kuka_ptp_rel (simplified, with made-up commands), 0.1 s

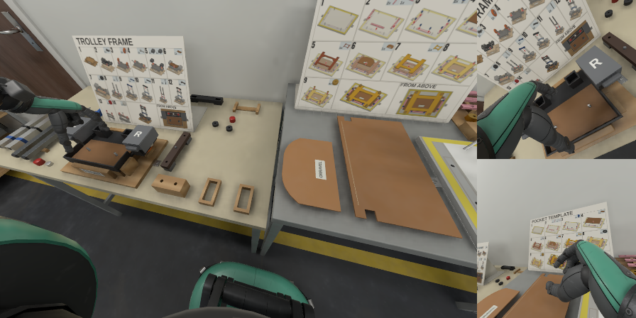R joints 3 40 40 117 108 -63 4, 471 -324 988, 26 84 -48, 90 -2 44, 17, tips 15 24 124, 15 69 126, 7 43 74, -10 40 66, -21 39 60. L joints -4 58 49 105 67 -96 -10, 396 552 880, -19 2 -98, -98 0 19, 96, tips 15 9 124, 24 -103 125, 6 -103 125, -10 -41 63, -22 -40 56. Torso joints 157. Base. Head 14 40. Camera 184 21 1188, 57 19 -80, 24 -97 -6

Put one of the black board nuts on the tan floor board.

R: GRIP(16.8)
L: GRIP(95.8)
L: SET_index({index_x -0.9, index_y -1.0, index_z -0.2})
L: SET_ring({ring_x 0.0, ring_y 0.0, ring_z 0.9})
